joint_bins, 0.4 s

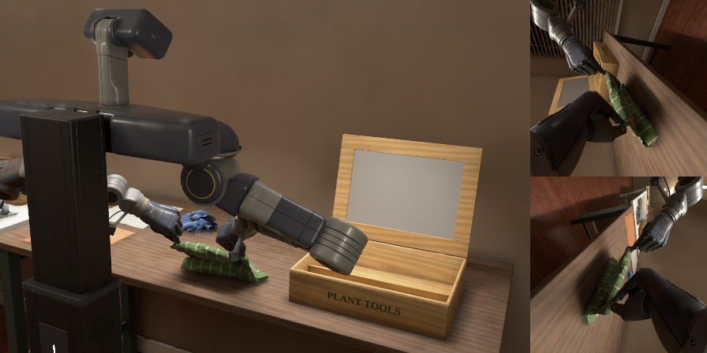R joints 81 67 -123 131 36 -31 -36, 375 -112 947, 66 0 -75, 0 100 1, 0, tips 14 38 125, 17 51 126, 7 45 62, -10 43 56, -22 42 51. L joints 79 65 -123 131 30 -33 -32, 374 103 946, 66 1 -75, -1 100 0, 0, tips 15 -40 125, 17 -53 126, 6 -45 63, -10 -43 56, -22 -42 51. Torso joints 623. Base. Camera -863 -817 1538, 86 44 -25, 46 -89 2

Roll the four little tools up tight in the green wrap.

165 103 77 119 78 148 115 0 128 128 128 128 128 128 128 128 128 128 128 128 128 128 128 166 103 76 118 76 149 118 0 128 124 126 129 132 125 128 127 127 128 128 128 128 128 128 128 128 128 128
